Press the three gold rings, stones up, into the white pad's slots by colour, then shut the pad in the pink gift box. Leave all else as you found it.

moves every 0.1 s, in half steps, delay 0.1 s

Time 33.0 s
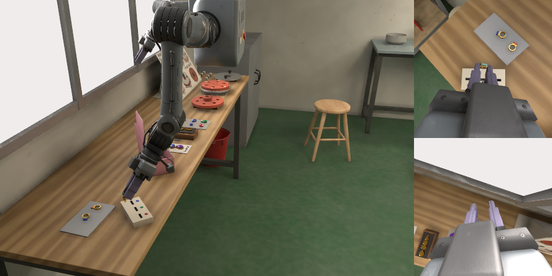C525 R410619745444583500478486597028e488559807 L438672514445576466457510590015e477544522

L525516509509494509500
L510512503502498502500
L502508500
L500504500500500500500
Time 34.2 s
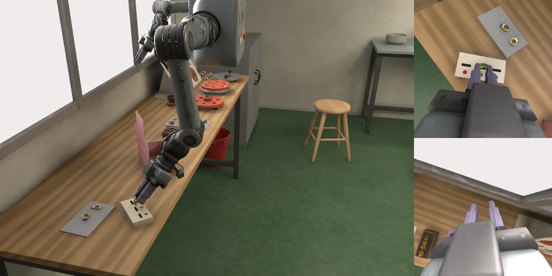C525 R410619745444583500478485597028e488559807 L443679516441574468452500588015e478554521

L500516500
L500514500
L500508500
L500506500
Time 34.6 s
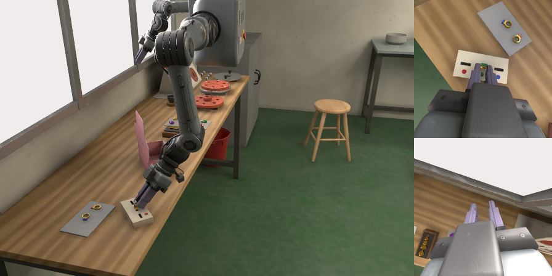C525 R410619745444583500478485597028e488559807 L443682516441574468452500588015e478557521

hold
hold
L500504500500502500510
L500504500500502500509
hold
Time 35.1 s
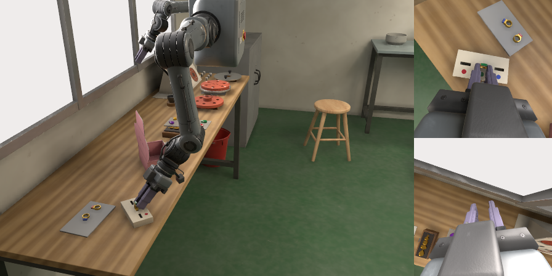C525 R410619745444583500478486597028e488559807 L443682516440574468453500588015e478557521

hold
hold
hold
L500498500
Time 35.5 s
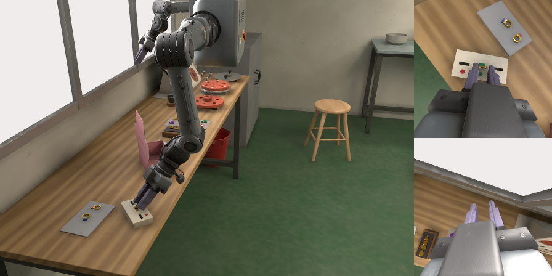C525 R410619745444583500478486597028e488559807 L443682516440574468453500588024e478557521

L500490500
L496476501501502496508
L486460502499504490500
L467460504501512480500
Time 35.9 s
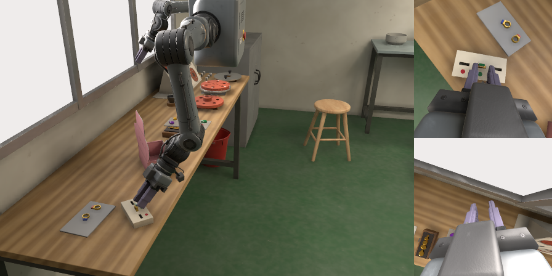C525 R410619745444583500478485597028e488559807 L442679516442575469454501589024e478550522

L444476511503524466500e479418519
L427490514504532454500e473436521
L421502516505538448500e478472513
L421508514507538448500
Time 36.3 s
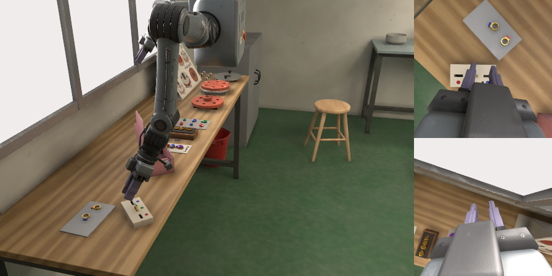C525 R410619745444583500478485597028e488560807 L429674518459589480473510596032e473538525

L430514513510536453500
L434516511512534457500
L442522510511530463500
L451530506510524473500
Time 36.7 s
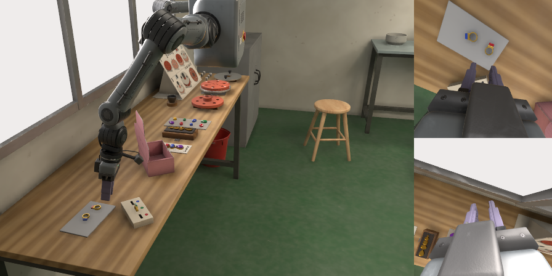C525 R410619745444583500478485597028e488560807 L413677521488599494504506600032e471555523

L469536506507518479500
L487530508504510488500
L495520505
L498510498
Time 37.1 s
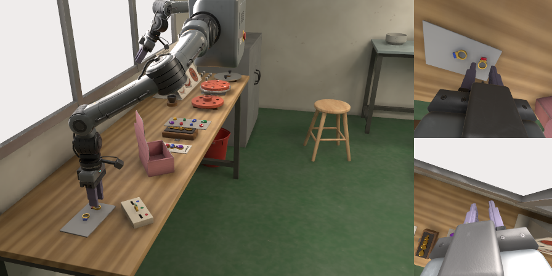C525 R410619746444583500478485597028e488560807 L407684523500600501515499599032e471577524

L500506498
hold
hold
hold
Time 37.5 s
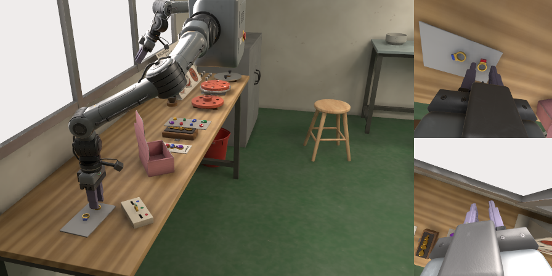C525 R410619745444583500478485597028e488560807 L407685523500600500515500599032e471578524

L500504498
L502510498500498498496
L502514498
L500516498
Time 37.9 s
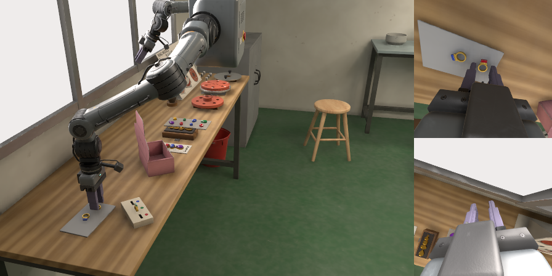C525 R410619745444583500478485597028e488560807 L408687522501600500514500599032e470580525

L500514498
L500508500
L500504500
hold
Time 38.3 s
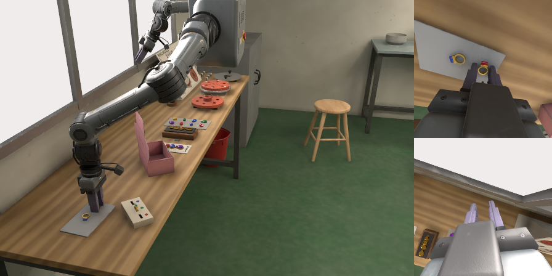C525 R410619745444583500478485597028e488560807 L407689522501600500514500599028e470582525

L500502500500498500493
hold
L502502500500500500493
hold
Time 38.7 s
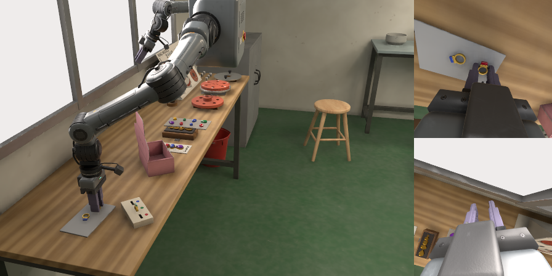C525 R410619745444583500478485597028e488560807 L407689522500600500513500599022e470582525

L502502500500500500493
L502502500500500500504
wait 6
L502500500500516500500
L502496500500534500500
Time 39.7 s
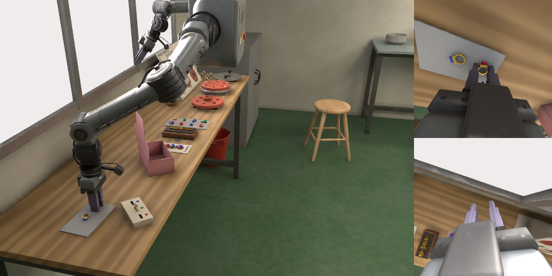C525 R410619745444583500478485597028e488560807 L408689522500600500518500598022e470581525

L498492500500556500500
L496490499500576500500
L498492500502586500500
L500496502502590500500
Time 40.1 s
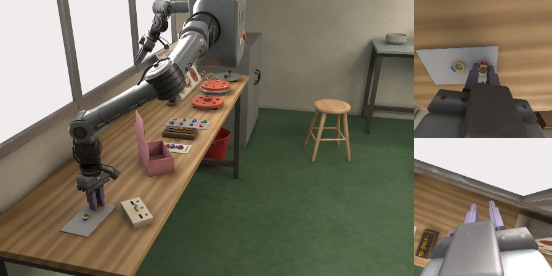C525 R410619745444583500478485597028e488560807 L407687522500600500566499575022e470579525

L500500500500592500500
L500500500500590502500
L500502500500580500500
L500502500500568500500
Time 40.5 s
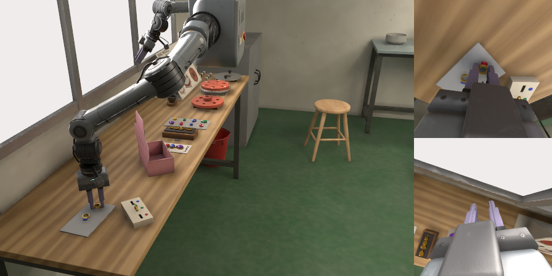C525 R410619745444583500478486597028e488560807 L408687522501600500598499519022e469578525

L500506500500554500500
L500506500500544500500
L500506500500534500500
L498506500500526502500
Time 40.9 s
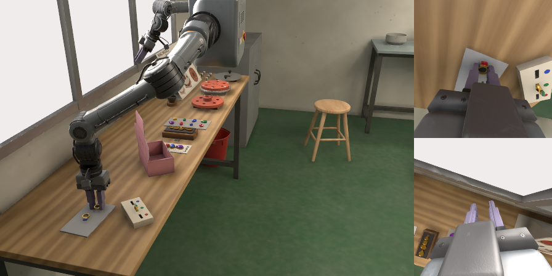C525 R410619745444583500478485597028e488560807 L408688522501600500599499483022e469579525

L500504500500518500500
L502502500500508500510
L500502500500502500509
hold
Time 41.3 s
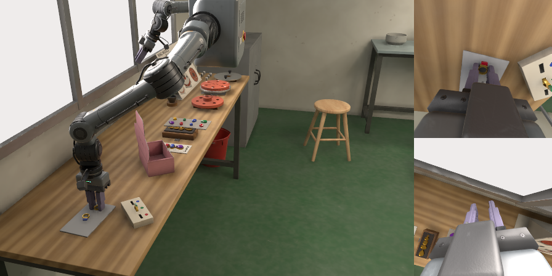C525 R410619745444583500478485597028e488560807 L407689522500600500597500475027e469579525

L502502500
hold
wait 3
L502492502488500502494
L502484502473500506500
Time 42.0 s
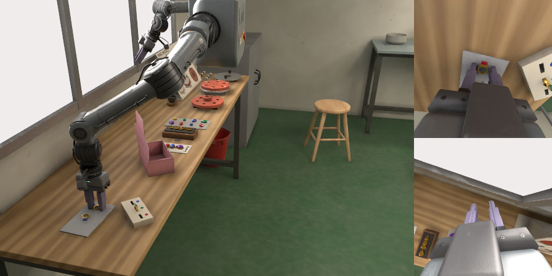C525 R410619745444583500478486597028e488560807 L407689522500600499597500475026e469578525

L502478502452500514500
L502474502433500517500
L501476504425500518500
L499482506425500520500
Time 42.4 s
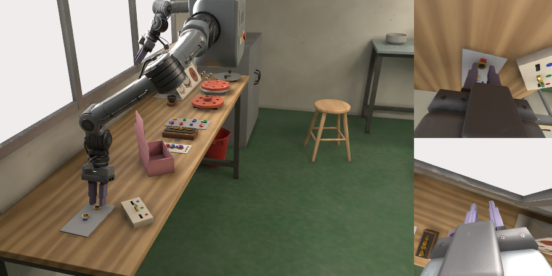C525 R410619745444583500478486597028e488560807 L408683522490591459597499475025e469579525

L499490508441502516500
L497498506462502509500
L498504500481500506500
hold
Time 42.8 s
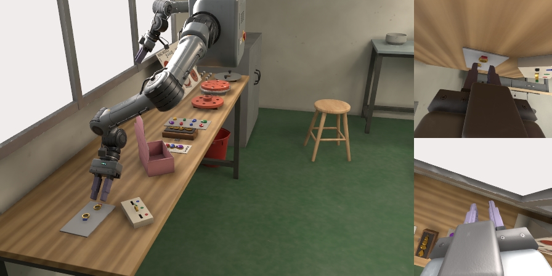C525 R410619745444583500478485597028e488560807 L408682524481568429597500474025e467592530

L500504498498500500500
hold
hold
hold
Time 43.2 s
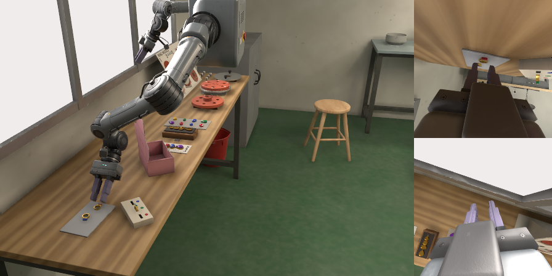C525 R410619745444583500478485597028e488560807 L408683523481567428597500474025e467593530

L500504500
L500510500
L498514498500502500500
L498516498
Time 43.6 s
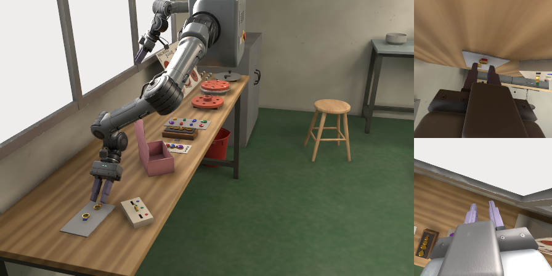C525 R410619745444583500478485597028e488560807 L408684523481567428597500474025e467593530

L500512498
L500508502
L500504502
hold
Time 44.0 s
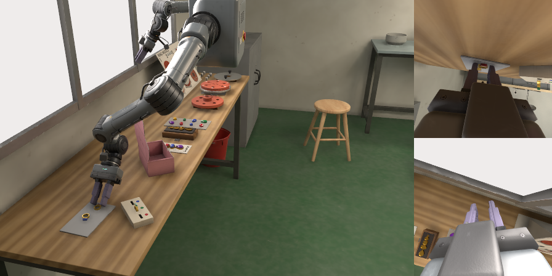C525 R410619745444583500478486597028e488560807 L407686523480567428596500474025e467593530

L502504500500500498475
hold
hold
hold
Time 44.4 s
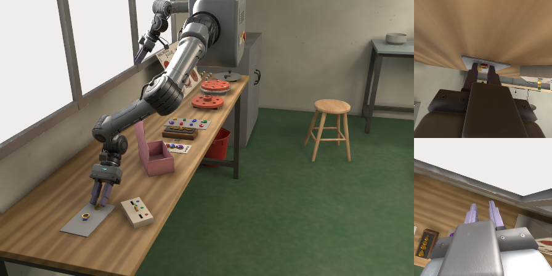C525 R410619745444583500478486597028e488560807 L407686523481567428596500474016e467593530

L502504502502500500500
hold
hold
hold
L504488503503496504500
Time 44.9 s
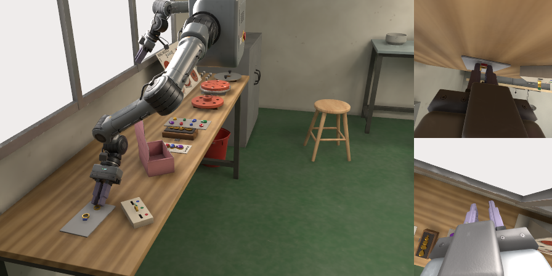C525 R410619745444583500478486597028e488560807 L407686523480567428596500474015e467593530

L504474501506492513500
L507458495514480530500
L513452492524466546500
L526460489531456557500
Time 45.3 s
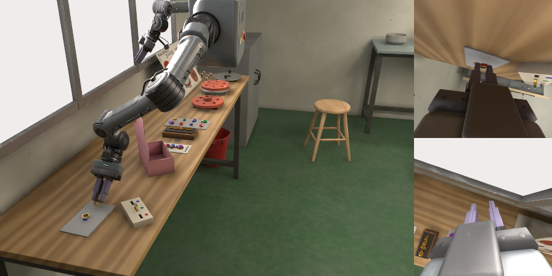C525 R410619745444583500478486597028e488560807 L409679523477569432597518486015e470583526

L534470486536452561500
L543478484538450562500
L545484482540448560500
L547490482542448560500
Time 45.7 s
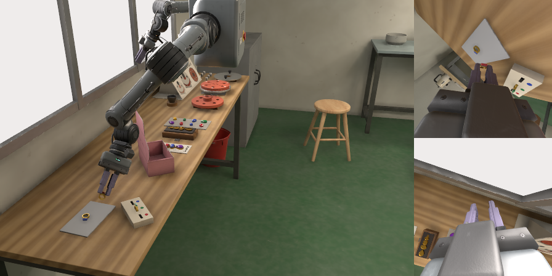C525 R410619745444583500478486597028e488560807 L417673519468574441576558530015e472557522

L549492480545448558500
L549494480547448555500
L547494480549446553500
L545496480552446551500
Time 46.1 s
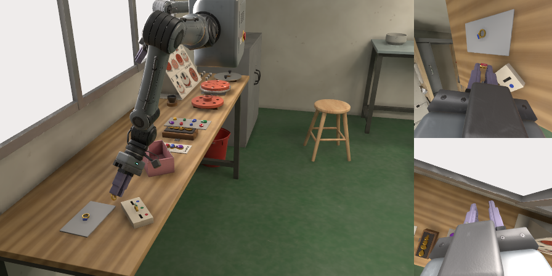C525 R410619745444583500478486597028e488560807 L428672515458576451527562573015e471542524

L547498480552446549500
L549498480554446548500
L551498479552448545500
L551504479546458536500
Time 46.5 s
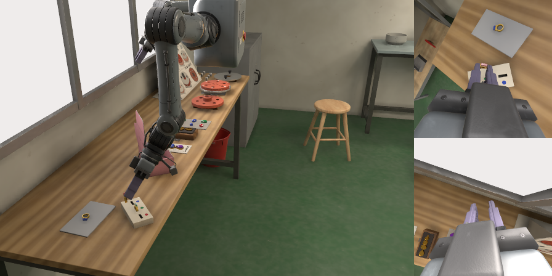C525 R410619745444583500478486597028e488560807 L439671511447576463474527593015e473542524

L549512480535468527500
L534516486520482515500
L519516492509492507500
L506512497
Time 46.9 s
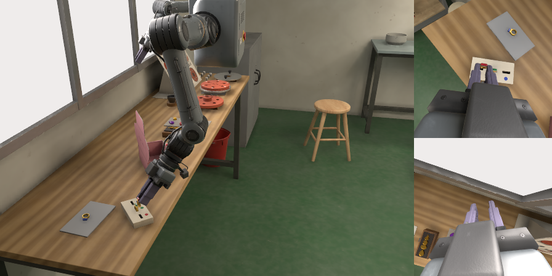C525 R410619745444583500478486597028e488560807 L448674507441575468453500588015e475549522

L502508498
hold
hold
hold
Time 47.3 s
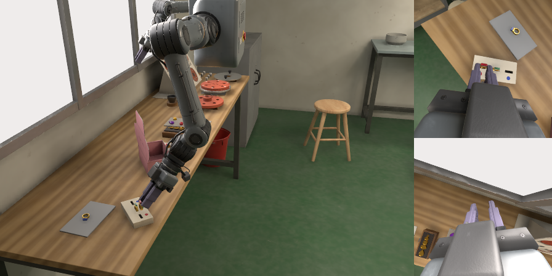C525 R410619745444583500478485597028e488560807 L449675507441574468452500588015e475550522

L498504500
L498510498
L498516498498502502500
L499518496
L501518496498500502500
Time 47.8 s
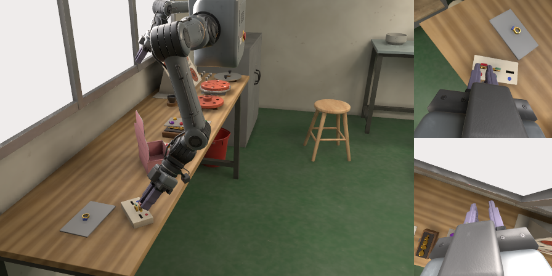C525 R410619745444583500478485597028e488560807 L448678506440574468453500588015e476553522

L500516498
L500516500
L500514500
L500510500
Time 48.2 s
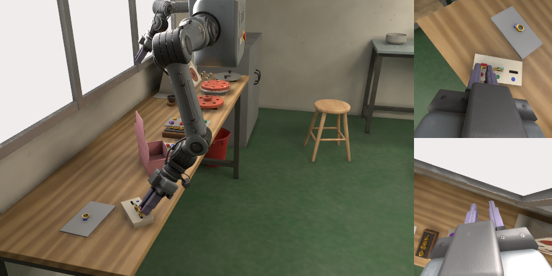C525 R410619745444583500478485597028e488560807 L448681506440573468453500588015e477557521

L500506500
hold
hold
L500502500500500500510
L500502500500500500509
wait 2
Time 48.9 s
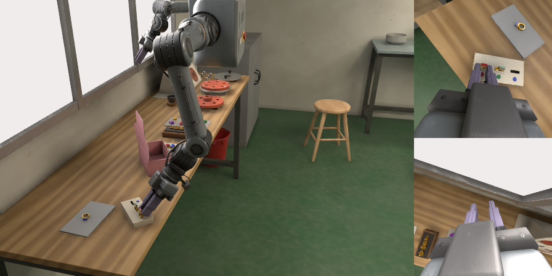C525 R410619745444583500478486597028e488560807 L448682506440573468453500588015e477558521

hold
hold
L500498502
L500488502
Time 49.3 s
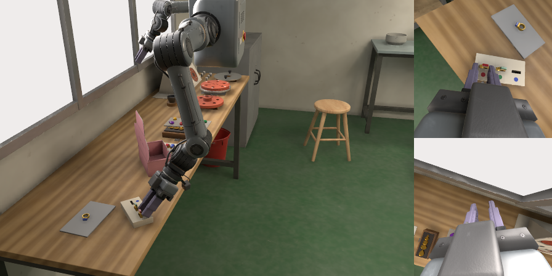C525 R410619745444583500478486597028e488560807 L448682506440573467453500588024e477558521

L492472503495508493508
L479458505484520484500
L456462512469534474500
L433478521452546463500
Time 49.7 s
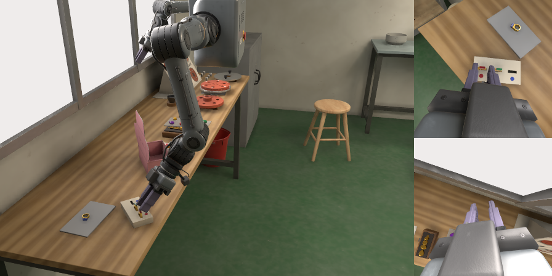C525 R410619745444583500478486597028e488560807 L445675507443575467463512592026e474547523

L421494534443554456500
L419502548440554454500
L424502554448554453500
L432502557462552451500
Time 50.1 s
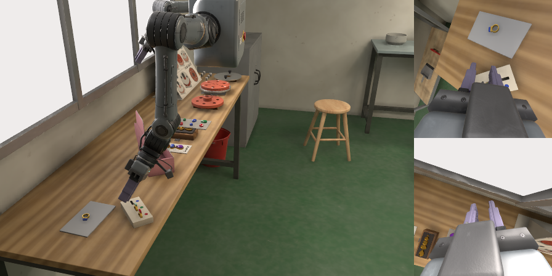C525 R410619745444583500478485597028e488560807 L428674515452576456511555583032e472546523

L437502552474550450500
L431504535491554444500
L430504513506560438500
L441504476518560440500
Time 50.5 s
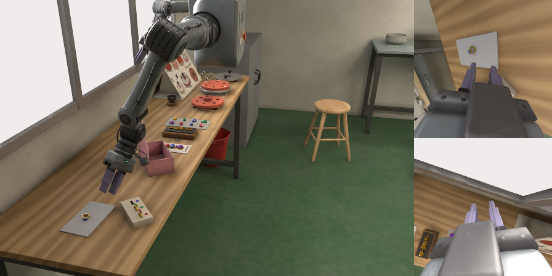C525 R410619746444583500478485597028e488560807 L412675525467586462564550558032e472554522

L455508448528558445500
L469516443530552458500
L480526455526544469500
L487532462519538476500
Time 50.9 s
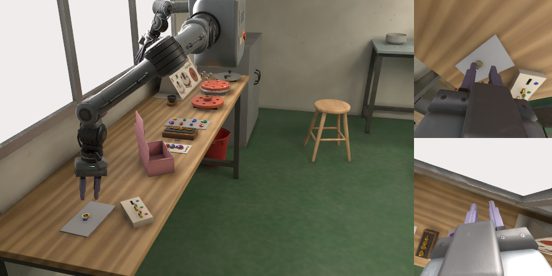C525 R410619745444583500478486597028e488560807 L402677515491599489595512530032e470571523

L493534477514526484500
L498532488507514491500
L501524494503508496500
hold
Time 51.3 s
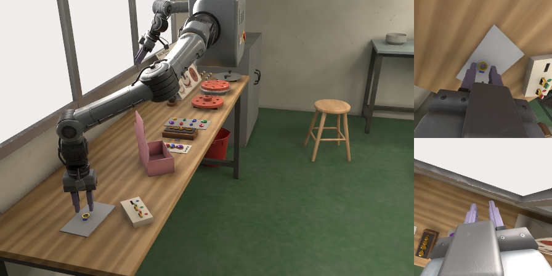C525 R410619745444583500478485597028e488560807 L401684511500600501599500514032e464584528

L500504498498500500500
hold
hold
hold
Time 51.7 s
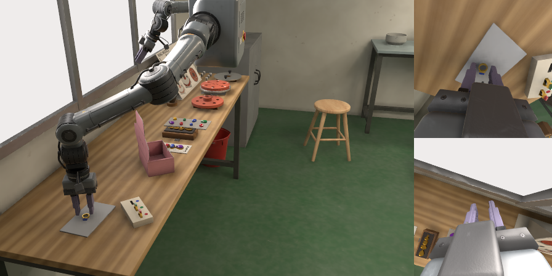C525 R410619745444583500478485597028e488560807 L401685511500600500599500513032e464584528

L503502496
L503508496500500500496
L501514496
L500516498
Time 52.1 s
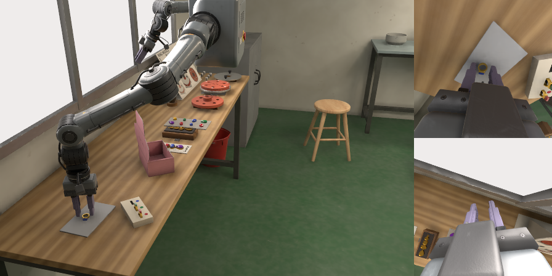C525 R410619745444583500478486597028e488560807 L401687510500600500599500513028e464585528

L500514498
L500510498
hold
hold
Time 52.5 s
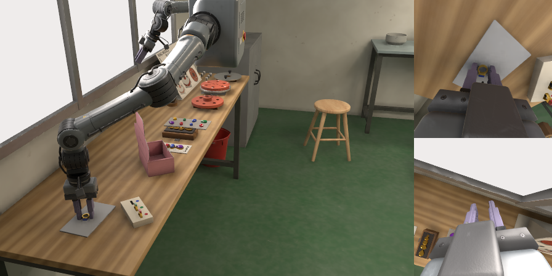C525 R410619745444583500478485597028e488560807 L401689510500600500599500513028e464586529

L500500500500500500493
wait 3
L500500500500500500493
hold
L500500500500500500493
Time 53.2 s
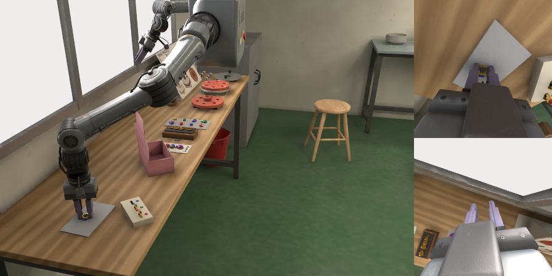C525 R410619745444583500478485597028e488560807 L401689510500600500599500513022e464586529

L500500500500500500504
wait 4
L500498500500484500500
L500494500500466500500
L500492500500442500500
L500492500500422500500
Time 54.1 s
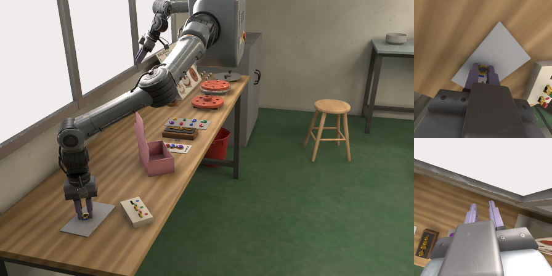C525 R410619745444583500478485597028e488560807 L401688510500600500595500531022e464586529

L500494500500414500500
L500498500500412500500
L500502500500418500500
L500504500500430500500
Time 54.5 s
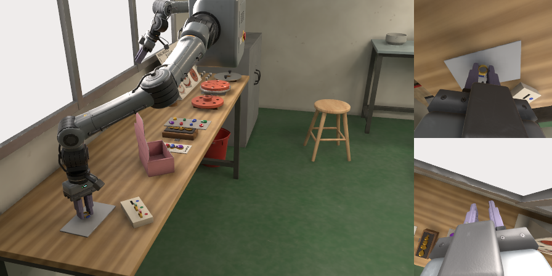C525 R410619745444583500478485597028e488560807 L401687510500600500557500583022e465588529

L500506500500444500500
L500506500500454500500
L500506500500464500500
L500506500500472500500
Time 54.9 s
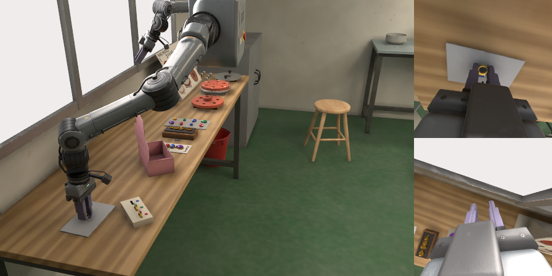C525 R410619745444583500478485597028e488560807 L401688510500600500519500598022e465590530

L500504500500484500500
L500502500500494500510
L500500500500498500509
hold
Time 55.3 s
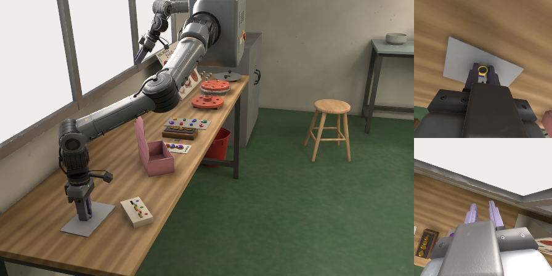C525 R410619745444583500478485597028e488560807 L401689510500600500508500600022e465591530

hold
hold
hold
hold
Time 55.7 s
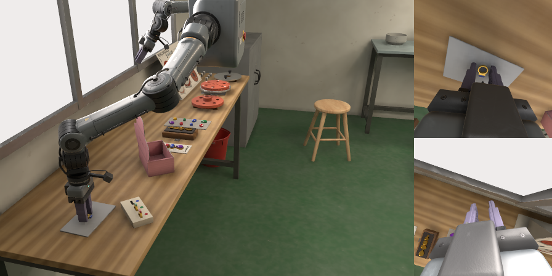C525 R410619745444583500478485597028e488560807 L401689510500600500508500600031e465591530

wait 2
L500494502499510504500
L500488500499526508494
L500486498496550512500
L500486498496570518500
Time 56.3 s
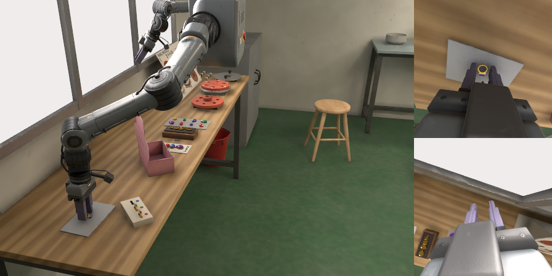C525 R410619745444583500478486597028e488560807 L401687510494600499529502596031e469586527

L500488500493582521500
L498492500489586525500
L498494502485588524500
L499494504483588524500
